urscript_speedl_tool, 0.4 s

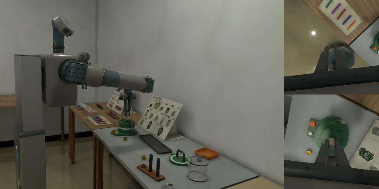R -97 438 1694, 0 100 0, 73 0 68, 21. L -474 271 1872, 0 100 0, 98 0 -19, 16. Base. Camera 1348, 1 16 99, 100 -4 0

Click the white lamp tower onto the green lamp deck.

speedl(in_tool([0.000, 0.000, 0.001, 0.00, 0.00, 0.00]), a=5) # right
rq_move(255) # right
speedl(in_tool([0.000, 0.000, 0.000, 0.00, 0.00, 0.00]), a=5) # left
rq_move(223) # left
set_base([0.000, 0.000, 0.000])
